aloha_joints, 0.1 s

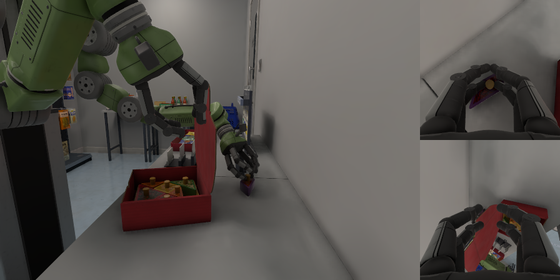R joints 16 -12 78 67 93 -151 -141, 540 -210 1029, 37 38 -85, -80 -33 -50, 24, tips 18 -20 146, 18 20 147, -18 20 147, -18 -20 146. L joints 7 -9 58 45 61 -75 52, 646 116 820, 55 -52 -66, -69 -73 0, 0, tips 18 7 147, 18 -7 147, -18 -15 147, -18 16 147. Torso joints 669. Base. Camera 654 -579 1083, -19 96 -23, 98 20 1
[0.114, -0.162, 1.008, 0.785, 1.065, -1.307, 0.913, 0.00, 0.018, 0.007, 0.147, 0.018, -0.007, 0.147, -0.018, -0.015, 0.147, -0.018, 0.016, 0.147, 0.285, -0.201, 1.367, 1.174, 1.631, -2.638, -2.468, 0.19, 0.018, -0.020, 0.146, 0.018, 0.020, 0.147, -0.018, 0.020, 0.147, -0.018, -0.020, 0.146, 0.669, 0.000, 0.000, 0.000]

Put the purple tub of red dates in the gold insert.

[0.118, -0.154, 1.014, 0.780, 1.083, -1.337, 0.908, 0.00, 0.018, 0.004, 0.145, 0.018, -0.001, 0.144, -0.018, -0.007, 0.144, -0.018, 0.008, 0.144, 0.285, -0.201, 1.367, 1.175, 1.631, -2.638, -2.468, 0.19, 0.018, -0.020, 0.146, 0.018, 0.020, 0.146, -0.018, 0.021, 0.147, -0.018, -0.020, 0.146, 0.669, 0.000, 0.000, 0.000]
